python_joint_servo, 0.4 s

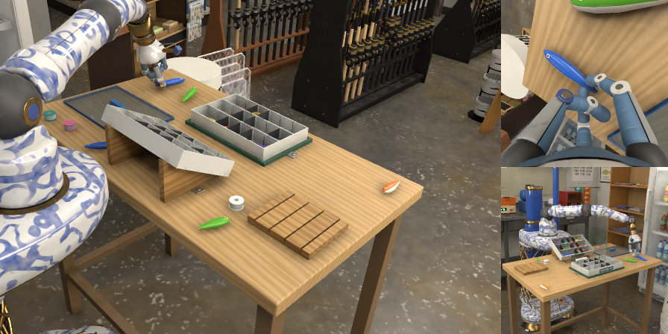R joints -27 75 30 35 -46 60 -129, 675 381 24, 34 0 -94, -94 1 -34, 18, tips 0 27 100, 11 4 146, -11 4 146. Torso joints 503. Base. Camera -226 -801 647, 64 56 -53, 68 -73 6
arm.servo_j([-0.474, 1.316, 0.525, 0.609, -0.802, 1.056, -2.245])
arm.gripper.move(0.018)
arm.move_thumb(0.000, 0.027, 0.100)
arm.move_index(0.011, 0.004, 0.146)
arm.move_middle(-0.011, 0.004, 0.146)
torso.move(0.503)
base.move(0.000, 0.000, 0.000)

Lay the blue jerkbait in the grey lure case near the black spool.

arm.servo_j([-0.436, 1.226, 0.536, 0.655, -0.765, 1.107, -2.216])
arm.gripper.move(0.003)
arm.move_thumb(0.000, 0.027, 0.101)
arm.move_index(0.004, 0.003, 0.143)
arm.move_middle(-0.004, 0.004, 0.143)
